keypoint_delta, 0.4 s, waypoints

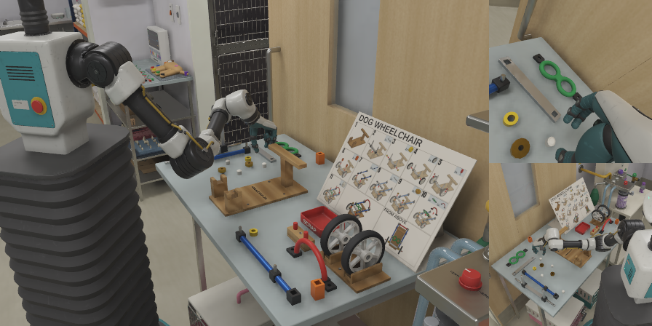R 32 653 1543, 0 100 0, 76 0 65, 37, tips 15 21 124, 24 73 126, 6 73 125, -10 40 66, -21 39 59. Base. Camera 734, -2 42 91, 100 5 0

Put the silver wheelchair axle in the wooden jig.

R426484542518501479481501518t500499500i500501500m500501500r500500500l500500500 B500500500
